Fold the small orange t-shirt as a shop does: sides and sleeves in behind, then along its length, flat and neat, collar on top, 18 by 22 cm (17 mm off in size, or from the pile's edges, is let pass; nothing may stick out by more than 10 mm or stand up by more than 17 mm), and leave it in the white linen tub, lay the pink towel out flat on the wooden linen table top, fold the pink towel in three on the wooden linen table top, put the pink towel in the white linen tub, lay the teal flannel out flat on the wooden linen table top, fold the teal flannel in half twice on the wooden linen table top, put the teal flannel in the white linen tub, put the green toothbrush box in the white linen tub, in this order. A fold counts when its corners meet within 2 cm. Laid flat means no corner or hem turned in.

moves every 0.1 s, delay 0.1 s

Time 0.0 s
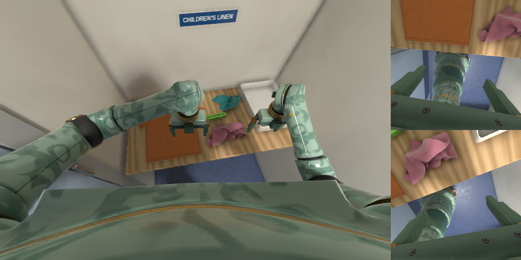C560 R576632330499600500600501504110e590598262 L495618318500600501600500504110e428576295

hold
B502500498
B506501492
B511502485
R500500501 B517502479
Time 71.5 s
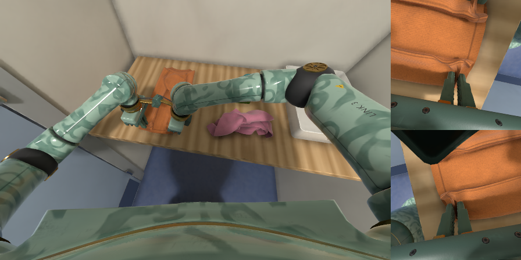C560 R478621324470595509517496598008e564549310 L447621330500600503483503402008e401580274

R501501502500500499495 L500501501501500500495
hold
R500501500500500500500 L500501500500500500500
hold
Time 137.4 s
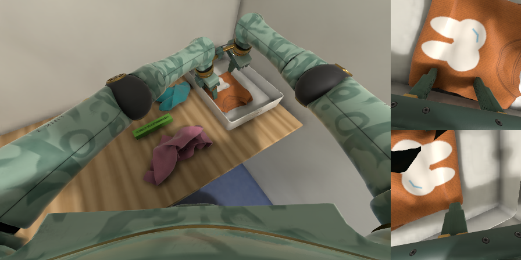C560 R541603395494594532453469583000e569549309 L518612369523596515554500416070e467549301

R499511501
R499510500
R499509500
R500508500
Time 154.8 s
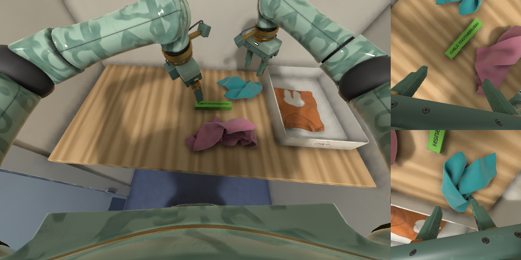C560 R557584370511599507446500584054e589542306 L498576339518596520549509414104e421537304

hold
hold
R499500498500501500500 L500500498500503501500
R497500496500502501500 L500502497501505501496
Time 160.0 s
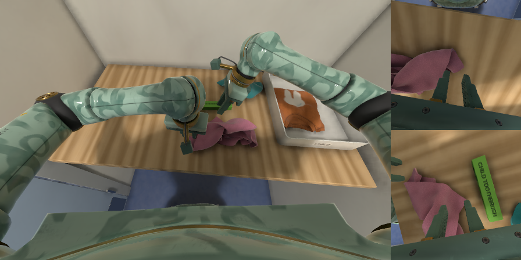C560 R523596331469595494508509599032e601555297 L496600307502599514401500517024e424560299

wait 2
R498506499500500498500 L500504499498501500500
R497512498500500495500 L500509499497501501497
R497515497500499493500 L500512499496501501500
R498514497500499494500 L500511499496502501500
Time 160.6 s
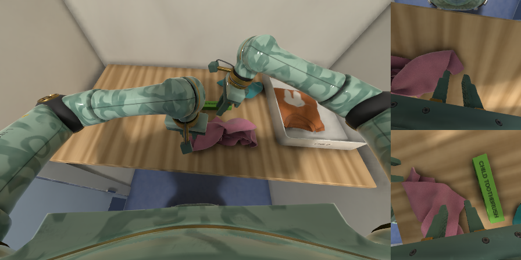C560 R522599331472596494508509599032e599556297 L496602307502599511402500517021e424561299

R498513498499500494500 L500510499496502500500
R499512499499500494500 L500510499497501500500
R500511499 L499511500
R500510499 L500511499
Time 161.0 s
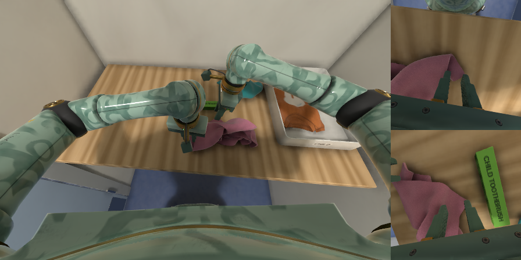C560 R521605330481598493508509599032e595556299 L496607307501600506402500520021e424564297

R501510499 L500510499
R500509500 L500510499500501500500e501511494
R500509500 L500509500
R500508499 L500507500500500500503
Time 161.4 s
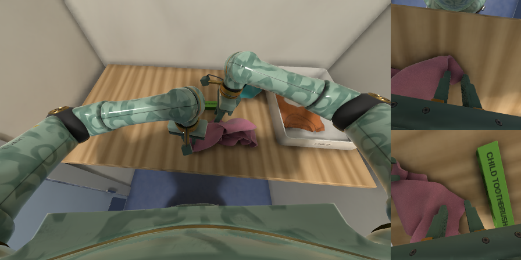C560 R521610330482598493508509599032e595559299 L496612307501600505402500520021e424568295

R500506499 L501504499
R500505500 L502502499500500500506
R500505500 L503502499
R500505500 L503502499
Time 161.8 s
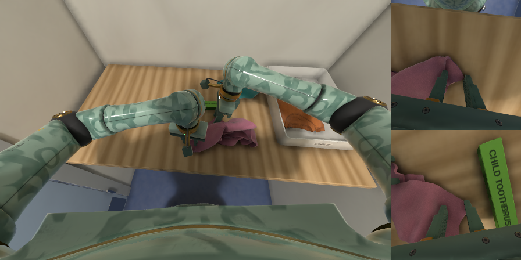C560 R521613330482598493508509599032e594561298 L496614307501600505402500520030e425570294

R500504499 L502502499
R500503499 L501503499
R500502500 L500504499
R500502500 L500505499
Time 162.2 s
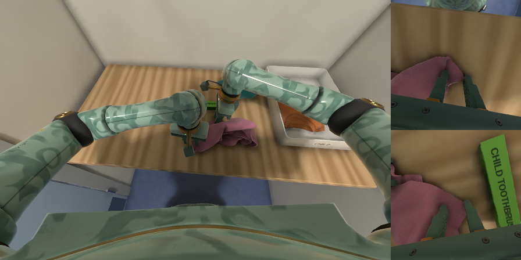C560 R521615330482598493508509599032e594562298 L497614307502600505402501520030e426571294

hold
R500501500
hold
hold
R500501498500500499493 L501503499500500501495
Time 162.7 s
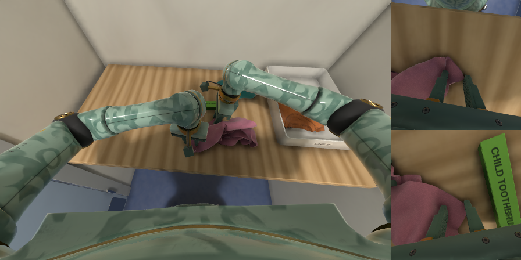C560 R521615330482598493508509599032e594562298 L497615307502600505402501520030e426571294

R500502497500500499490e499504498 L502502499500500501490
R500502497 L503502498
R500501496500500500493 L502501498500500501497
R500501496 L503502499
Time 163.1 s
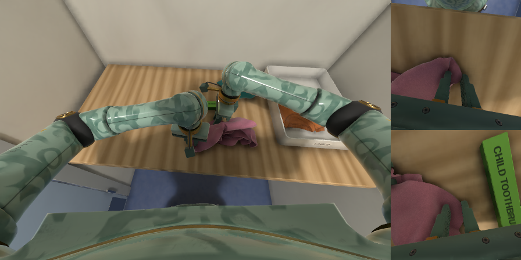C560 R521616330482598493508508599015e594563297 L498615307502600506402501520016e426571294

R500501496500500500496 L503502499500500500496
L503502499
R500501497500500500497 L502502499500500501497
R500501497 L503502499
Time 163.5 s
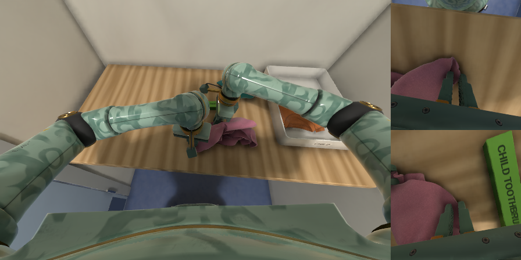C560 R521616328482598493508508599007e594563297 L499615307502600506402501520008e427571294

R500501497499500500495 L502501499499500500495
R500502497 L502502499
L501502499500500500500
hold
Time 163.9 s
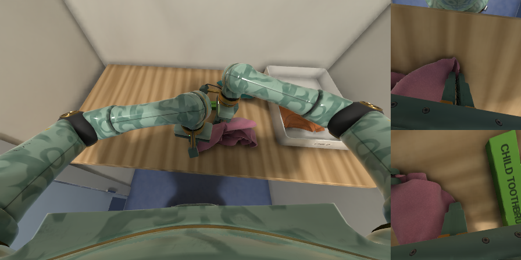C560 R521616327482598493508508599000e595563297 L500615306501600505402500520005e428571294

hold
hold
R500497498502500500500
R500493498505500500500
R500490499506500500500
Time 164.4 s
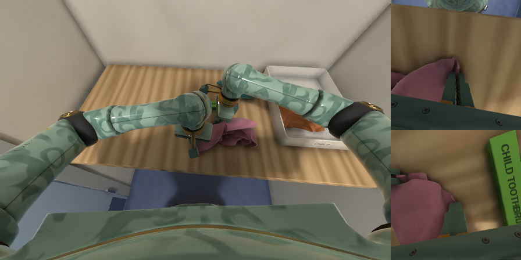C560 R521615327482598494508507599000e595563296 L500615306501600505402500520005e428571294

R500489500505500500511
R500490500503500500500
R500490501501500500520
R500489500
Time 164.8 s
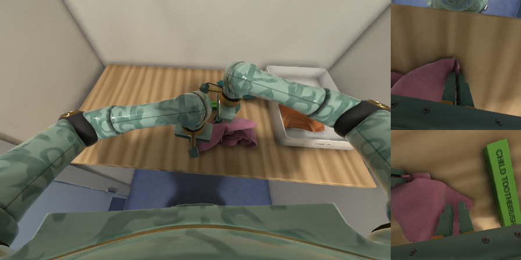C560 R521611327482598501508500600011e597561296 L500615306501600505402500520005e428571295

R500489499500500500512
R501489500
R501490500
R500494500
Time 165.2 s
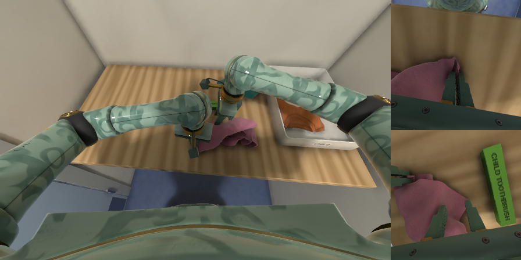C560 R521606327482598502508500600034e597558297 L500615306501600505402500520005e428571295

hold
hold
hold
R500505501
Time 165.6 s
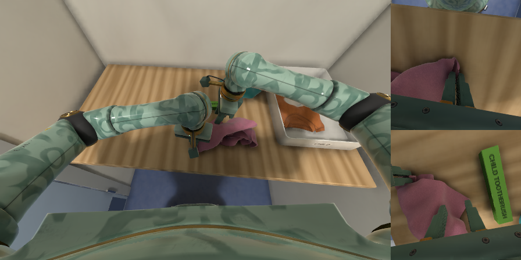C560 R521605327483598501508500600034e597558298 L500615306501600505402500520005e428571294

R499511503
R499513504501500500500
R499512503
R500510502
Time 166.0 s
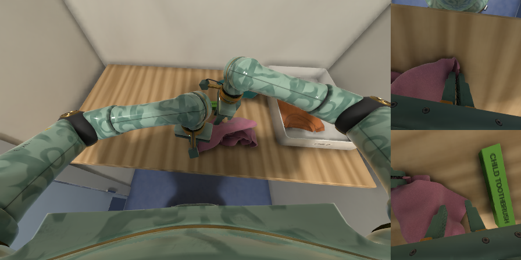C560 R521609328483598502508499600034e597560297 L500615306501600505402500520005e428571294

R500509501
R500508501
R500507500
R500507499
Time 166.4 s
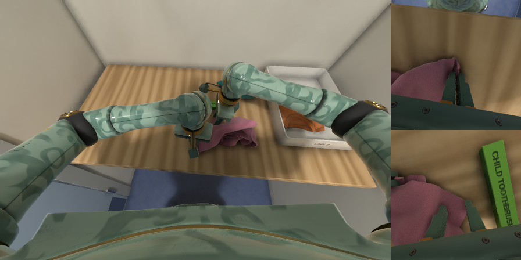C560 R521613329482598502508499600034e596562297 L500615306501600505402500520005e428571294

R500507499500500500497
R500506500
R500504500
R500504500
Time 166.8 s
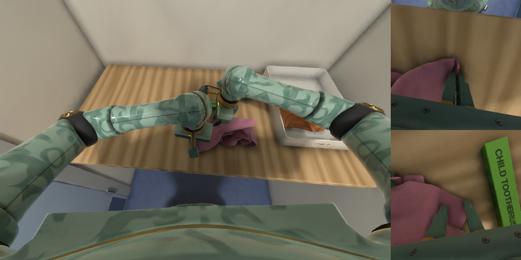C560 R521615329482598502508500600031e596564296 L500615306501600506402500520005e428571295

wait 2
R500503499500500500495
R500503498499500500490
R500503497
R500502496499500500495
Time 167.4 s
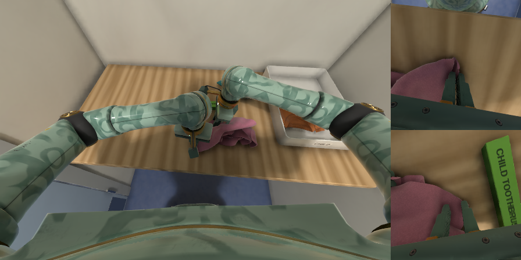C560 R521616329482598501508501600022e595564296 L500615306501600505402500520005e428571295

R500502496
R500502496500500500494
R500502496
R500502496500500500497
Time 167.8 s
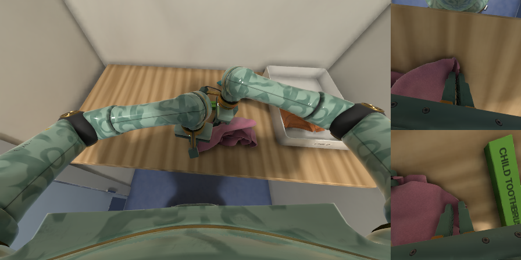C560 R521616328482598501508501600011e596564296 L500615306501600505402500520005e428571295

R500502496
R500502496499500500495
hold
R500502498
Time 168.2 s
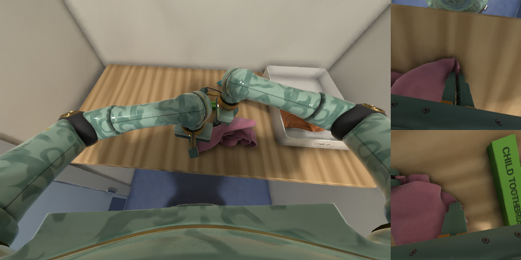C560 R520616327482598501508501600000e596564296 L500615306501600506402500520005e428571295

R500502498
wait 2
R501502501500500499500
R501502504
R501502507500500499500
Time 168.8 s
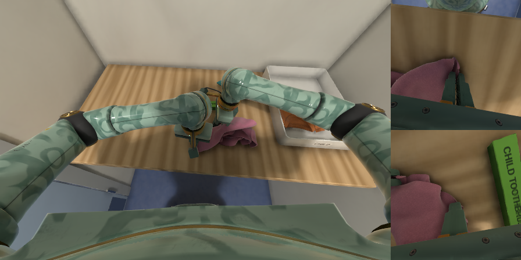C560 R520616327483599501508501600000e596564296 L500615306501600506402500520005e428571295

R502502510500500498500
R502502513
R502502515500500498500
R503502515500500497500
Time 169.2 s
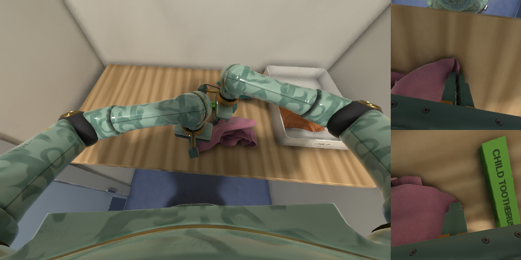C560 R521616331485599500508501600000e594563297 L500615306501600506402500520005e428571295

R503502515501500497500
R503501514501500498500
R502501512
R501501509501500499500
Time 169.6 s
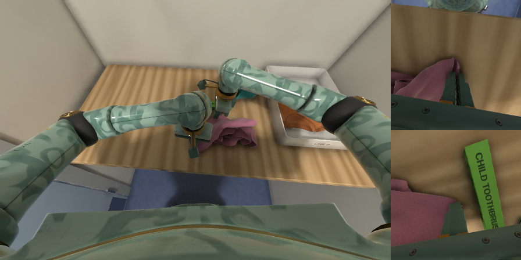C560 R522616337488599500508501600000e591562299 L500615306501600506402500520005e429571295

R502501507501500498500
R502498505
R501494502500500499525
R500494496
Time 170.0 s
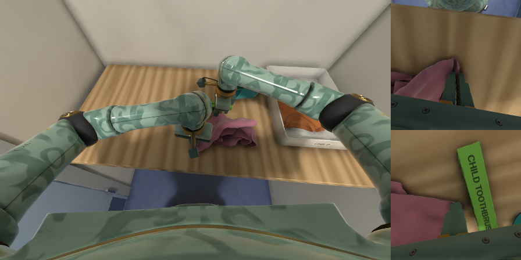C560 R522615339490599501508500600000e589561300 L500615306501600505402500520005e428571294

R499496489500500500540
R499498486500500500522
R499500487
R499500491
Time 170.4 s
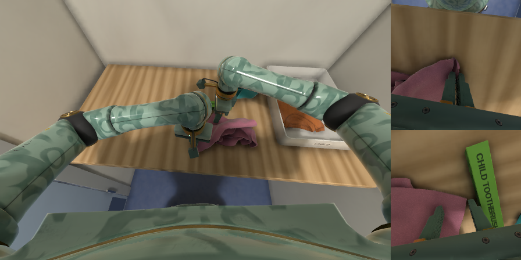C560 R522614335490599501508500600047e591560300 L500615306501600505402500520005e428571294

hold
hold
hold
R500501497500500501496
R499502494
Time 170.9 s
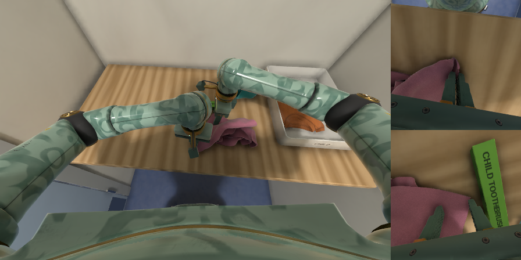C560 R521614333490599501508500600047e592560300 L500615306501600505402500520005e428571294

R499504495
R500504498
R500505500
R500505500
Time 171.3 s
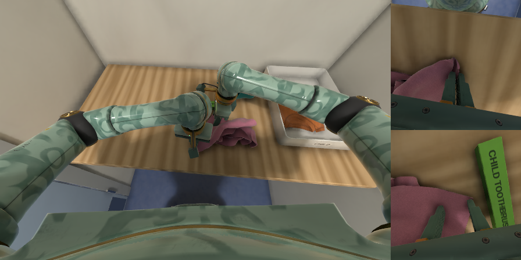C560 R521615332489599501508500600043e592561299 L500615306501600505402500520005e428571294

hold
hold
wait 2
R500503499501500499495
R500503498501500499490
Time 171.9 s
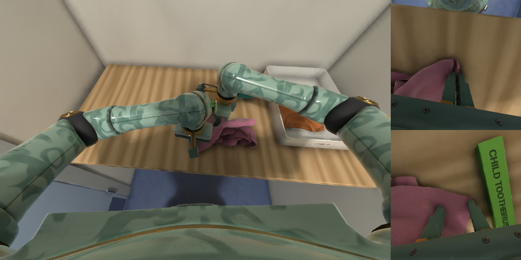C560 R521616332489599500508500600043e592561299 L500615306501600506402500520005e428571295

R500502497500500500500
R500502497500500500497
R500503497
R500503497
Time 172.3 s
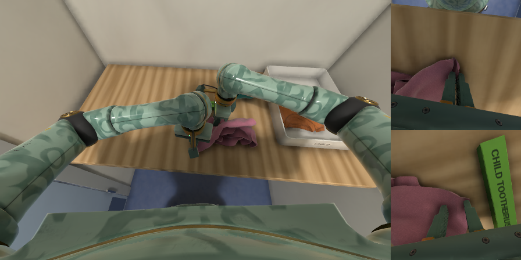C560 R521616331490599501508500600030e592561299 L500615306501600505402500520005e428571295

hold
hold
hold
R500502498500500500495
hold
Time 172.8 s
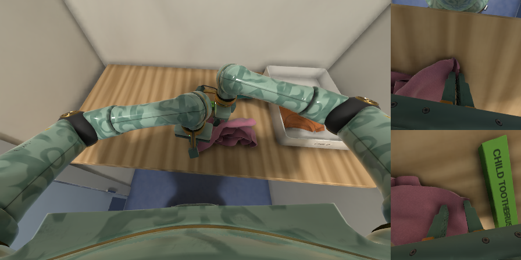C560 R521616331490599501508499600030e592561299 L500615306501600505402500520005e428571295

hold
hold
R501502499499500500495
Re500505498
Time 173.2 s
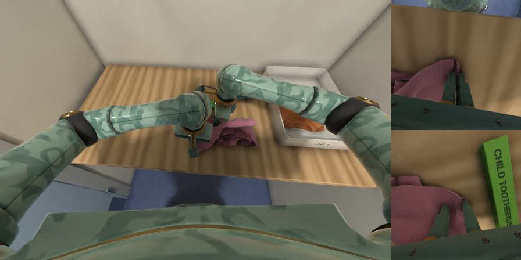C560 R521616330490599501508500600020e592561299 L500615306501600506402500520005e428571295

hold
hold
hold
R500502500500500500495
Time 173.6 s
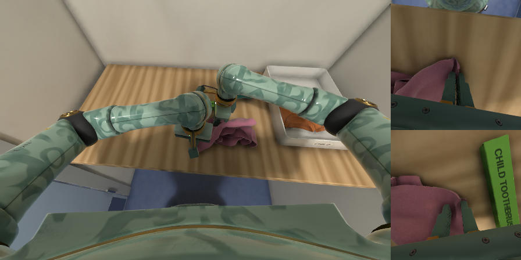C560 R521616330490599501508500600020e592562298 L500615306501600506402500520005e428571295

R500502499
hold
hold
R500502500500500500496
hold
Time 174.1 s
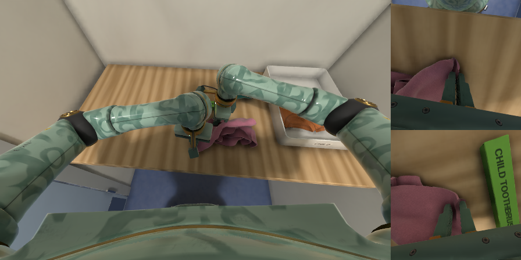C560 R521616330490599501508500600015e592562298 L500615306501600506402500520005e428571295

R500502499
R501502499500500500497
hold
hold
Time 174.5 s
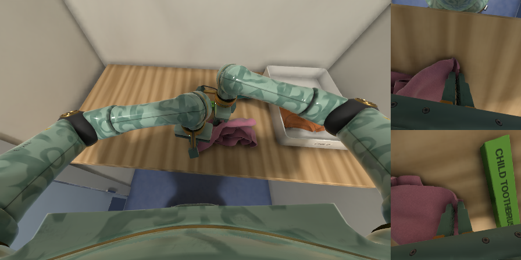C560 R521616330490599501507500600008e592562298 L500615306501600506402500520005e428571295

R500502500500501500495
hold
R500502499500500500500
hold
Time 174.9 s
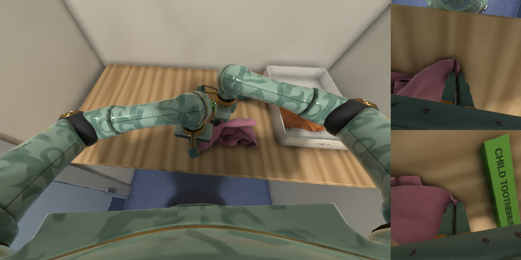C560 R521616330490599501508500600004e592562298 L500615306501600506402500520005e428571295

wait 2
R501500500 L499500499500499500500
R501498500 L497498499499498500500
R502496500501500501500 L495497500499498501500
R502494499 L495496500500498501500
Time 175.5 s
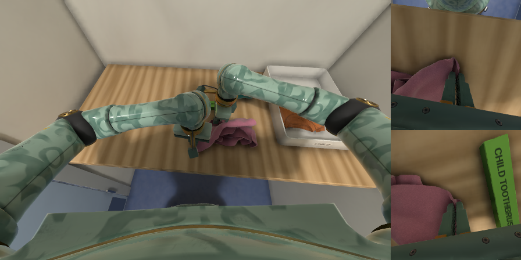C560 R521615330489599501508500600004e593562298 L499614306501600505402500519005e428570295

R501493499501500501500 L495495500500497500500
R501492500 L495494500500497500500
R501492500501500501500 L495494500500497500500
R501492500 L494494500499497500500
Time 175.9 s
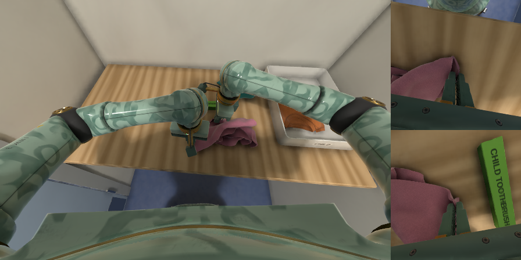C560 R522612330488599502508499600004e594561298 L497612306501600505401500515005e426568295

R501491500501500501500 L493493500499497500500
R501490500 L493492500500497500500
R501489500501500501500 L493491500500496500500
R501489499501500501500 L492490500499495501500
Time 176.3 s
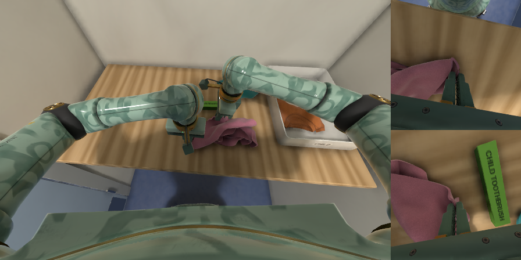C560 R522608330487599504508498600004e596559298 L494609306501600505401500510004e423565296

R500488499501500501500 L491490501499495500500
R500487500501500502500 L490489501499494500500
R499485500502500502500 L489488502500490499500e489492500
R499485500503500502500 L489487502500487498500e488492499
